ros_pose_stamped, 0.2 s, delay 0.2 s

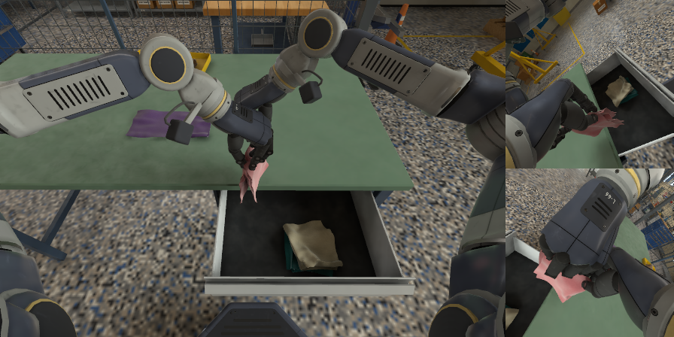R 486 2 1008, 0 1 -100, 0 100 1, 0, tips 16 36 125, 21 52 126, 4 49 126, -13 47 122, -28 49 109. L 401 1 1009, 0 -2 -100, 0 100 -2, 4, tips 14 -31 125, 21 -47 125, 4 -53 126, -13 -48 122, -28 -49 110. Base. Head 0 52. Camera 109 0 1369, 61 0 -79, 0 -100 0
right_pose: {position: {x: 0.4856, y: 0.0021, z: 1.0076}, orientation: {x: -0.002, y: -1.000, z: -0.007, w: 0.001}}
right_gripper: {position: 0.0000}
right_thumb: {thumb_x: 0.0155, thumb_y: 0.0356, thumb_z: 0.1247}
right_index: {index_x: 0.0209, index_y: 0.0519, index_z: 0.1258}
right_middle: {middle_x: 0.0037, middle_y: 0.0491, middle_z: 0.1258}
right_ring: {ring_x: -0.0127, ring_y: 0.0473, ring_z: 0.1218}
right_little: {little_x: -0.0280, little_y: 0.0491, little_z: 0.1092}
left_pose: {position: {x: 0.4006, y: 0.0015, z: 1.0095}, orientation: {x: 0.000, y: 1.000, z: -0.009, w: 0.002}}
left_gripper: {position: 0.0036}
left_thumb: {thumb_x: 0.0140, thumb_y: -0.0315, thumb_z: 0.1253}
left_index: {index_x: 0.0210, index_y: -0.0471, index_z: 0.1245}
left_middle: {middle_x: 0.0039, middle_y: -0.0531, middle_z: 0.1262}
left_ring: {ring_x: -0.0125, ring_y: -0.0476, ring_z: 0.1218}
left_little: {little_x: -0.0278, little_y: -0.0489, little_z: 0.1096}
base: {forward: 0.0000, left: 0.0000, turn_left: 0.000}
head: {pan: -0.001, tilt: 0.909}

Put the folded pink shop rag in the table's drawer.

right_pose: {position: {x: 0.4556, y: 0.0091, z: 1.0067}, orientation: {x: -0.002, y: -1.000, z: -0.027, w: 0.002}}
right_thumb: {thumb_x: 0.0160, thumb_y: 0.0472, thumb_z: 0.1211}
right_index: {index_x: 0.0205, index_y: 0.0448, index_z: 0.1238}
right_middle: {middle_x: 0.0043, middle_y: 0.0447, middle_z: 0.1236}
right_ring: {ring_x: -0.0127, ring_y: 0.0475, ring_z: 0.1218}
right_little: {little_x: -0.0278, little_y: 0.0493, little_z: 0.1091}
left_pose: {position: {x: 0.3699, y: 0.0087, z: 1.0073}, orientation: {x: 0.000, y: 1.000, z: 0.011, w: 0.000}}
left_gripper: {position: 0.0000}
left_thumb: {thumb_x: 0.0161, thumb_y: -0.0471, thumb_z: 0.1205}
left_index: {index_x: 0.0201, index_y: -0.0425, index_z: 0.1227}
left_middle: {middle_x: 0.0046, middle_y: -0.0488, middle_z: 0.1241}
left_ring: {ring_x: -0.0125, ring_y: -0.0470, ring_z: 0.1214}
left_little: {little_x: -0.0277, little_y: -0.0489, little_z: 0.1096}
